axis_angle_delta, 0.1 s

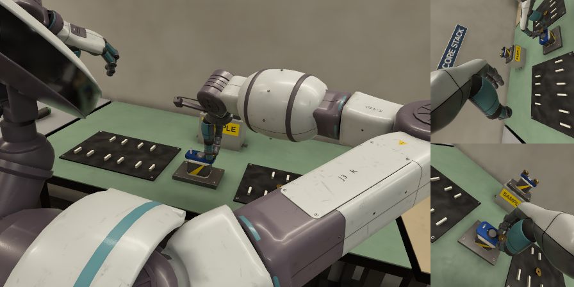R 727 -72 956, 0 0 -100, 98 19 0, 15, tips 22 41 153, 34 75 154, 9 78 154. L 684 297 1145, 50 27 -82, -65 75 -15, 68, tips 22 -14 154, 30 -102 155, 6 -102 155. Base. Camera -98 -341 1412, 86 27 -44, 34 -94 9

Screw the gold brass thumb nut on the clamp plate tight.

right position: 0.1 0.1 0.1; rotation: -0.04 -0.01 -1.00 15.7; gripper: 0.0; thumb: 0.3 2.8 -1.1; index: -0.2 -1.3 -0.4; middle: -0.1 -1.3 -0.5
left position: 0.0 0.1 0.0; gripper: 6.8; thumb: 0.0 0.0 0.0; index: 0.0 0.0 0.0; middle: 0.0 -0.1 0.0
base: 0.0 0.0 0.0
